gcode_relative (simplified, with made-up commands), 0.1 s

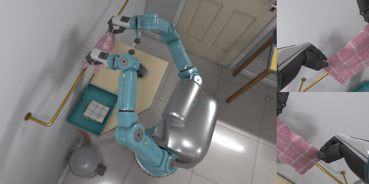R 567 -213 1361, 40 0 -92, 92 1 40, 0, tips 15 39 124, 21 52 125, 4 52 125. L 565 -12 1362, 40 0 -91, -91 -1 -40, 0, tips 15 -39 124, 22 -53 126, 3 -53 125. Base. Camera 249 414 2213, 8 -40 -91, -92 -39 10

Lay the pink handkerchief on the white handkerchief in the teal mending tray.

T1 G91 G1 X-9.7 Y1.9 Z4.5 A0.0 B-0.5 C0.0 S0.0
T2 G91 G1 X-9.9 Y1.9 Z4.2 A0.2 B-0.4 C0.0 S0.0
